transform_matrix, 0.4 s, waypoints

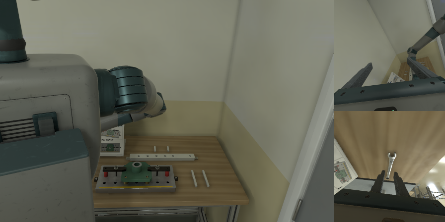R 567 -51 55, 23 49 -84, -90 43 0, 33. L 597 51 616, 4 -100 -7, -94 -1 -35, 128. Base. Camera -497 -53 805, 80 -44 -41, -46 -89 6
right matrix: -0.366 -0.900 0.235 0.567 -0.753 0.435 0.494 -0.051 -0.547 0.004 -0.837 0.055; gripper: 0.033
left matrix: -0.346 -0.937 0.042 0.597 -0.081 -0.015 -0.997 0.051 0.935 -0.348 -0.071 0.616; gripper: 0.128
base: 0.000 0.000 0.000

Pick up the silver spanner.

right matrix: -0.368 -0.900 0.235 0.569 -0.752 0.436 0.494 -0.045 -0.547 0.005 -0.837 0.046; gripper: 0.036
left matrix: -0.346 -0.937 0.042 0.597 -0.081 -0.015 -0.997 0.051 0.935 -0.349 -0.071 0.616
